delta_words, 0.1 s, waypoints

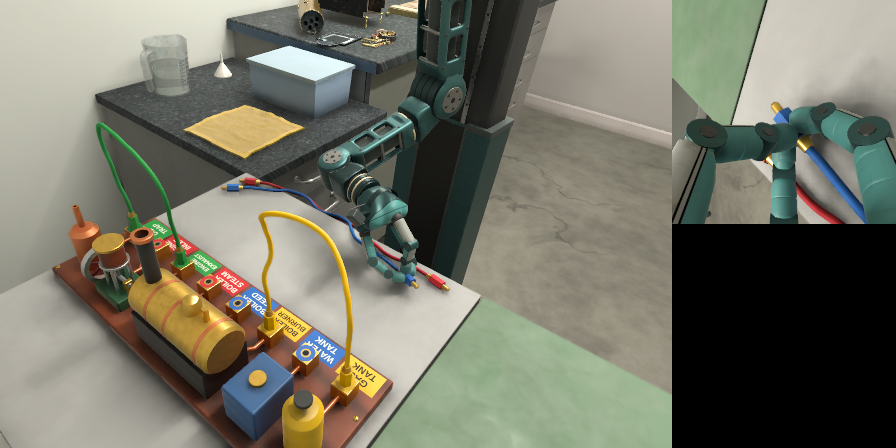R 153 540 578, 45 65 -62, -38 76 52, 3, tips 0 2 141, 12 7 151, -12 7 150. Base. Camera 581, 3 61 80, 100 -5 0

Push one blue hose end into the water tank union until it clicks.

R up 4 near 1 tipaway 0 open 16t500503499i467482472m533483472 B500500500
